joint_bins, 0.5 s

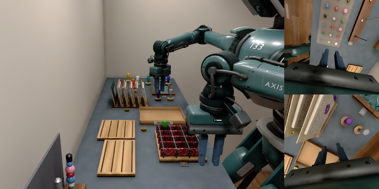R joints 112 76 -118 118 -89 82 -95, 378 -348 90, -1 0 -100, -70 -71 1, 32. L joints 112 87 -103 126 96 -96 -50, 331 363 152, 1 0 -100, 100 1 1, 20. Torso joints 342. Base. Camera 495 853 466, -2 -95 -32, -100 2 2

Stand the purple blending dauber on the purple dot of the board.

124 159 134 98 122 137 84 73 128 128 128 128 128 128 128 47 128 128 128 128
